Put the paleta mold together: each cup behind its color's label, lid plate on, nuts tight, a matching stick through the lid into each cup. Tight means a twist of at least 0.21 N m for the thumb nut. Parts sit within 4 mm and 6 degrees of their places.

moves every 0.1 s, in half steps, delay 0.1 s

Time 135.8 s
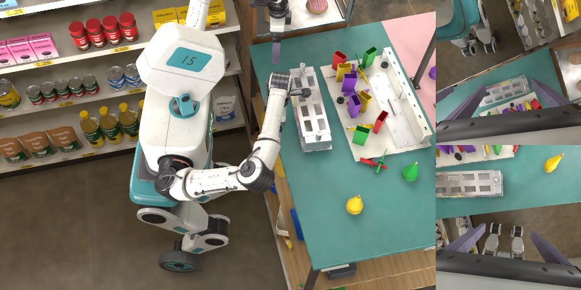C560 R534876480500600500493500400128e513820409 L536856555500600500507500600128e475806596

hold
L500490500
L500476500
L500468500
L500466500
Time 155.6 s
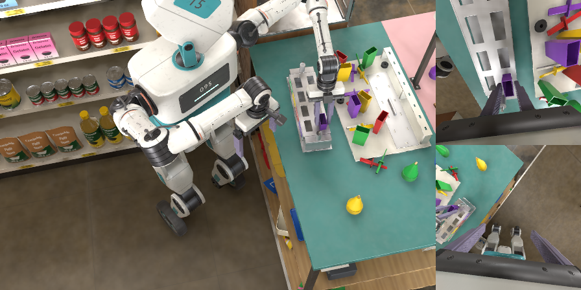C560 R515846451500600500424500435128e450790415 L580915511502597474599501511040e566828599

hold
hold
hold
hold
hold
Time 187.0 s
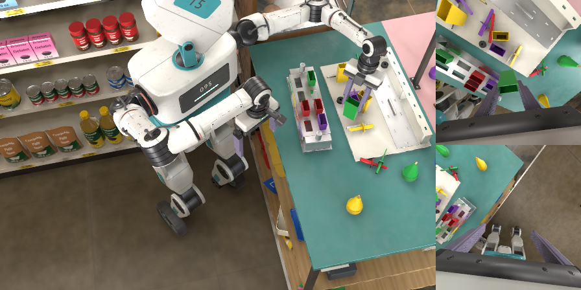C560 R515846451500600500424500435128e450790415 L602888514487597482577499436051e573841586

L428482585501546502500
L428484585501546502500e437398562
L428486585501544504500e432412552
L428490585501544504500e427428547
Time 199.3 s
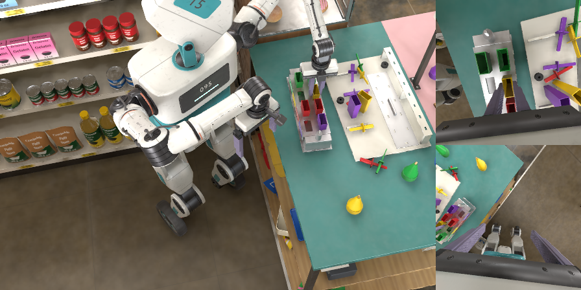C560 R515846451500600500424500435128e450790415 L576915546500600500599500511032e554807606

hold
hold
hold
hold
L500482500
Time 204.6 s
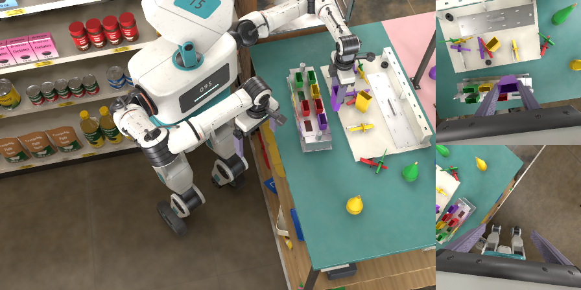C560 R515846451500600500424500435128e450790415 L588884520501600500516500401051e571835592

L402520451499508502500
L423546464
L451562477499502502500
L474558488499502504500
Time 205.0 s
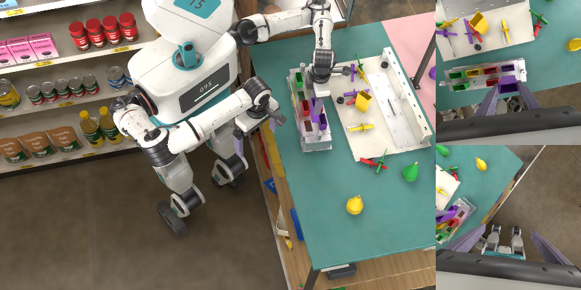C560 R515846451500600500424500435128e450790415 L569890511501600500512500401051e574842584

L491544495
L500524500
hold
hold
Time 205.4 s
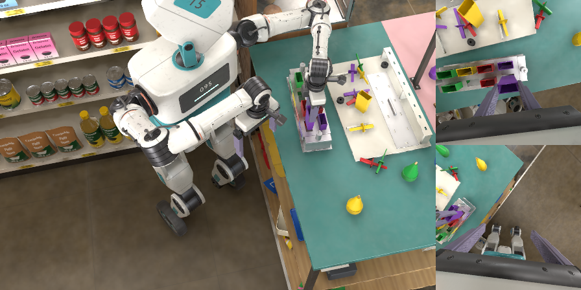C560 R515846451500600500424500435128e450790415 L567898510500600500511500401051e574845584

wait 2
L500506500
L498514501
L499516502
L500518500
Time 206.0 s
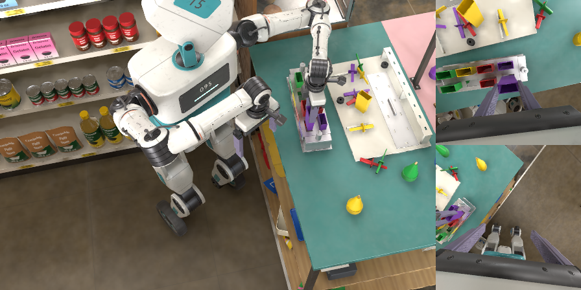C560 R515846451500600500424500435128e450790415 L567900510500600500511500401051e574845584

L500528500
L500538500
L500544500
L500546500
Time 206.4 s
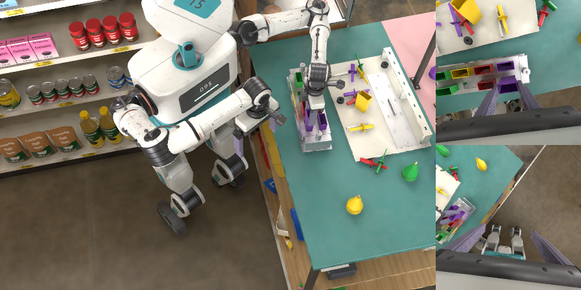C560 R515846451500600500424500435128e450790415 L567906511500600500511500401051e573846585

L500540500
L500530500
L500516500
hold
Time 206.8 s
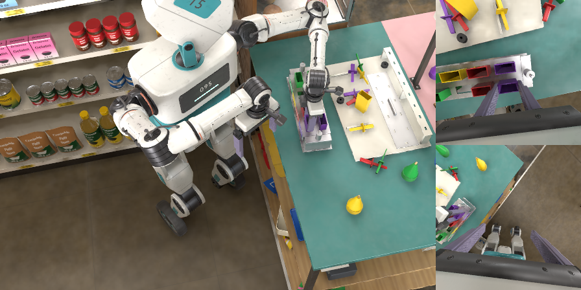C560 R515846451500600500424500435128e450790415 L567915511500600500511500401051e572848586

hold
hold
hold
L500500500500498500510
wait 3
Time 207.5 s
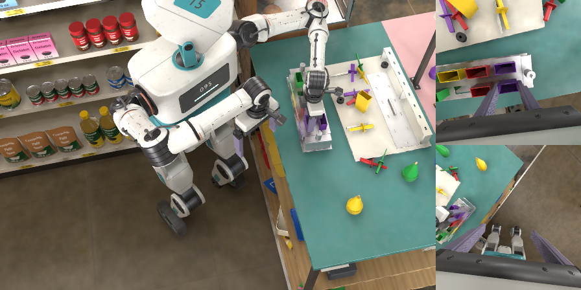C560 R515846451500600500424500435128e450790415 L567915511500600500512500401054e572848586

hold
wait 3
L500482500
L501462502
L518448510499498502500
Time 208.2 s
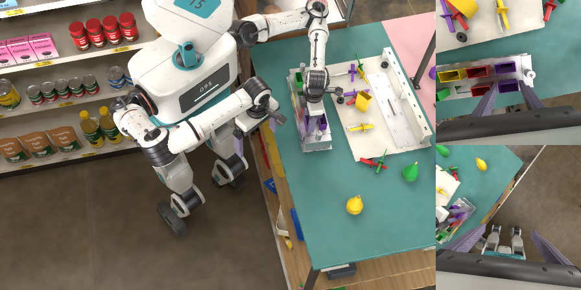C560 R515846451500600500424500435128e450790415 L567914511500600500512500401061e572848586

L538444518497492503513
L563454532494480506500
L583466542493468510500
L595476546491462514500
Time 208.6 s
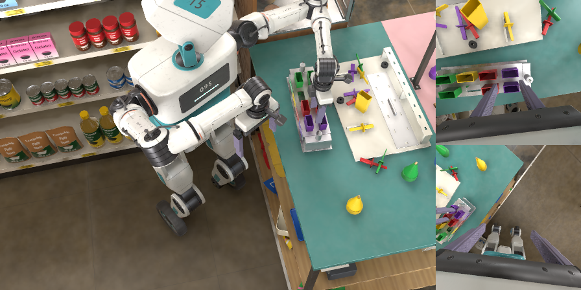C560 R515846451500600500424500435128e450790415 L575903515497600497519498402061e571838592

L597484546491460516500
L597488546493460515500
L596490548495460515500
L596494548495462515500
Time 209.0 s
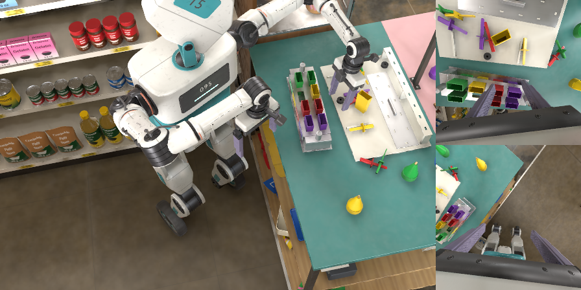C560 R515846451500600500424500435128e450790415 L597898525487599489548496412074e567828597

L597498546496468513500
L592508543500482508500
L576520538501492502500
L545530522
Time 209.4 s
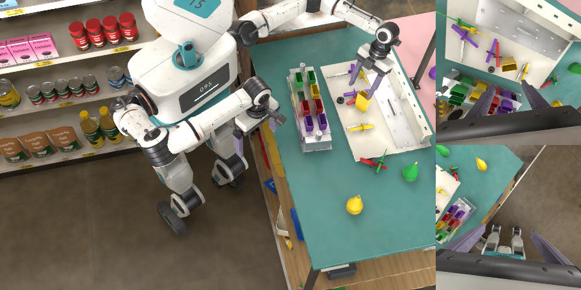C560 R515846451500600500424500435128e450790415 L618898536480596482567500426074e570836592

L517534507
L502524501
hold
hold
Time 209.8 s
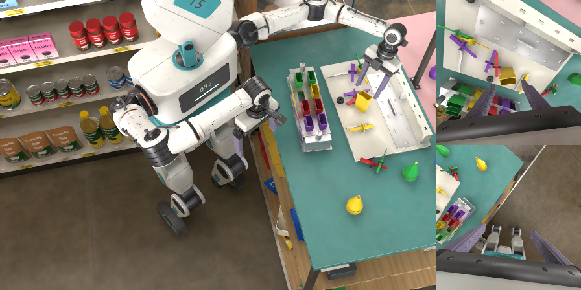C560 R515846451500600500424500435128e450790415 L624904538480596482568500427074e572841589

hold
hold
L499514498
L497528495502502499500
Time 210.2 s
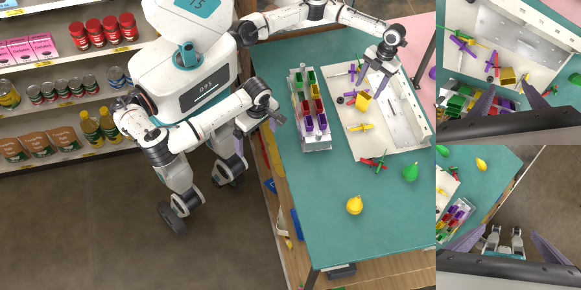C560 R515846451500600500424500435128e450790415 L624904538481597482568500427074e572841589

L495536494
L497538495
L497534497
L498526499
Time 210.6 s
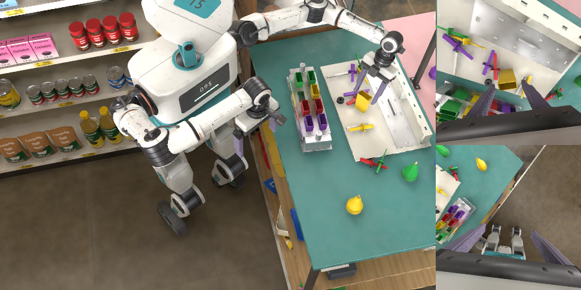C560 R515846451500600500424500435128e450790415 L623912537481597483567500426074e572843588

L498514499
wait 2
L500498500500500500473
hold
L500500500
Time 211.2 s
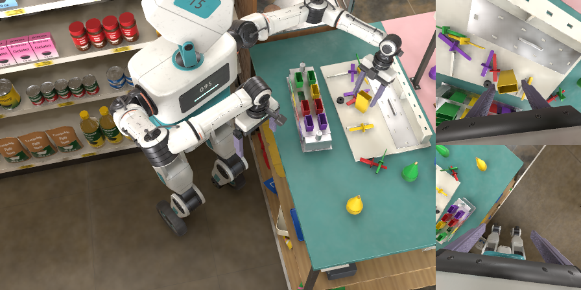C560 R515846451500600500424500435128e450790415 L622914537481597483567500426074e572843588

hold
hold
hold
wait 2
L500482500
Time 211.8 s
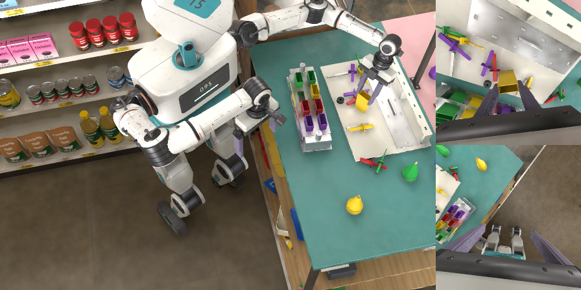C560 R515846451500600500424500435128e450790415 L622915537481597483567500426051e572843588

L500464500
L498442501
L489426501500504500500
L465418504500514500500
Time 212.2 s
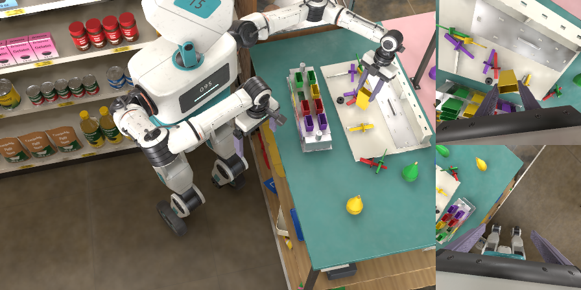C560 R515846451500600500424500435128e450790415 L622907537481597483567500426051e572841589

L439418508500524500500
L419432513500532500500
L404448512499536502500e461420547
L395464514499536502500e456424541
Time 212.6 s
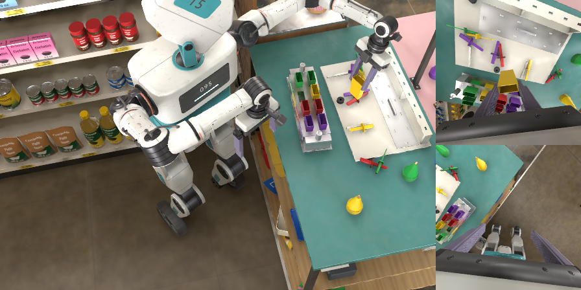C560 R515846451500600500424500435128e450790415 L610890539481597487554500416051e567828597

L391474515499534502500e451430537
L389484514499534504500e451438531
L389494514499536504500
L391510515499532504500
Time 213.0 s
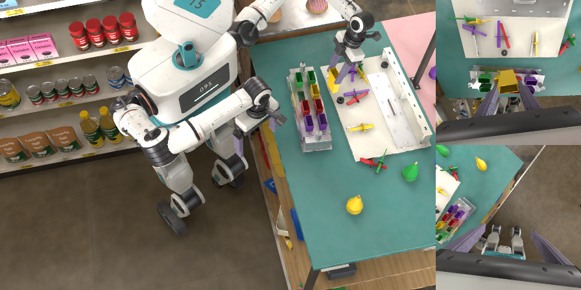C560 R515846451500600500424500435128e450790415 L587884542477597493530500405051e556812606

L398526513499524504500
L424546510499514504500
L453560504
L479554502499502502500
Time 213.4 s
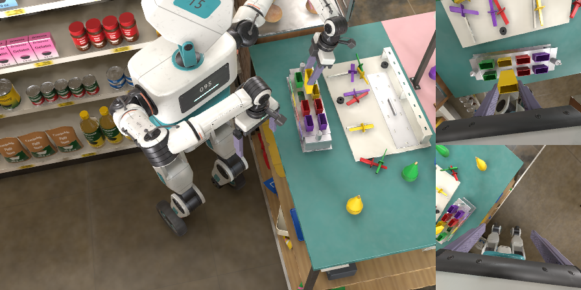C560 R515846451500600500424500435128e450790415 L566889545475597497512500401051e547805610

L494540500
L498520499
L500506500
hold
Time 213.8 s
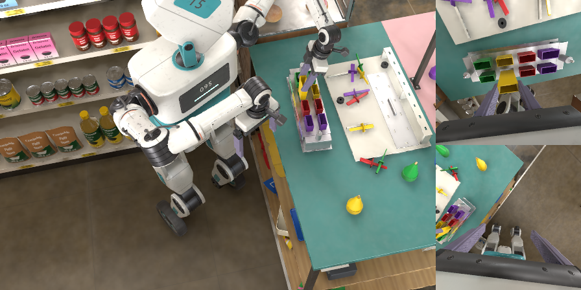C560 R515846451500600500424500435128e450790415 L562898545474596497511500401051e548806610

hold
hold
L500506500
L499512502
L498516501
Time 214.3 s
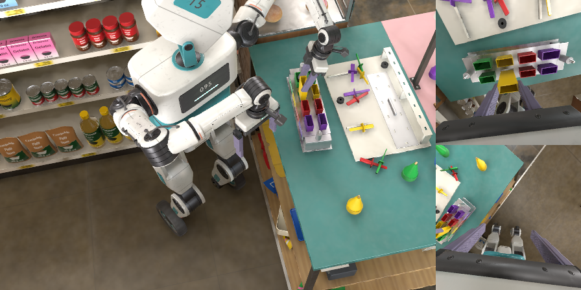C560 R515846451500600500424500435128e450790415 L563899545474597497511500401051e549806610

L498518499
L501526498
L502538501
L500546500
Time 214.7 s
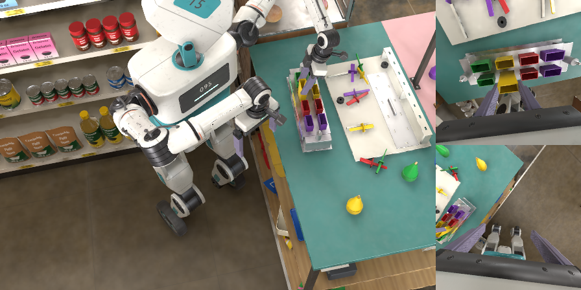C560 R515846451500600500424500435128e450790415 L562904545474597497511500401051e550807609

L500546500
L500538500
L500528500
L500514500
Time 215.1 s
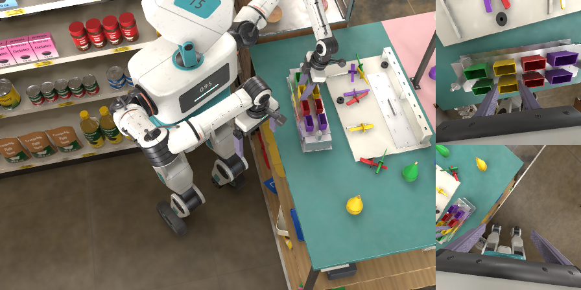C560 R515846451500600500424500435128e450790415 L562914545474597497511500401051e554810607

L500504500
hold
L500500500
hold
hold
L500500500500500500510
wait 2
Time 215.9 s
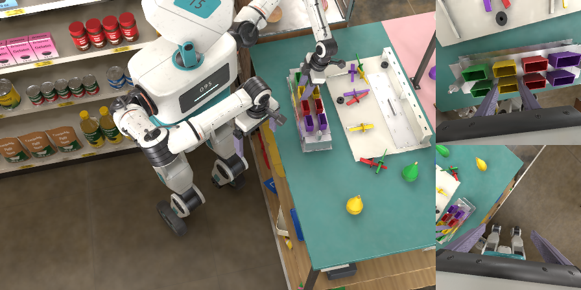C560 R515846451500600500424500435128e450790415 L562915545474597497511500401051e555811607

hold
hold
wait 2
L502482501
L506460502
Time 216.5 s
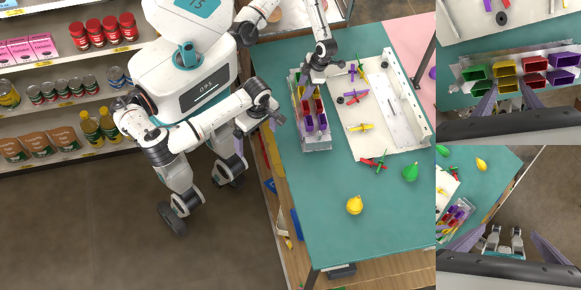C560 R515846451500600500424500435128e450790415 L562915545474597497511500401061e555811607

L520440502500496500500
L538434499502490499469
L570450496505472497500
L600476495506450495500
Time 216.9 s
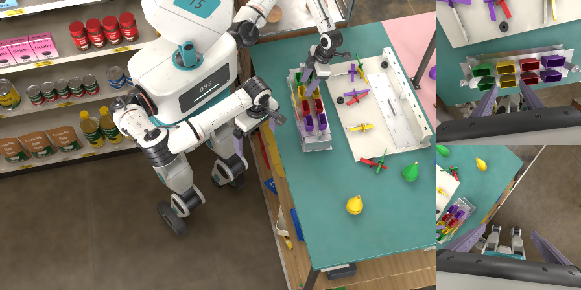C560 R515846451500600500424500435128e450790415 L567903545475597497515500401061e551808608

L614496495506436494500
L615508493507428492500
L613516493505424491500
L615520493502424492500
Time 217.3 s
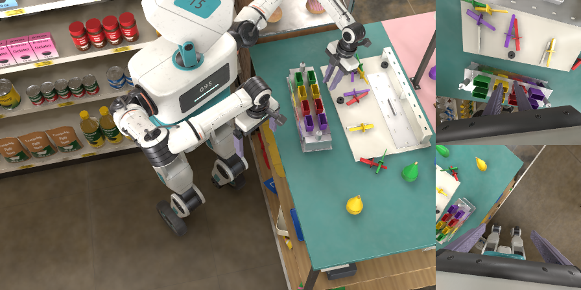C560 R515846451500600500424500435128e450790415 L591901544482598491557503418030e557813605

L614522495502424494500
L614524495502424494500
L615524493497424495500
L615524493495424496500
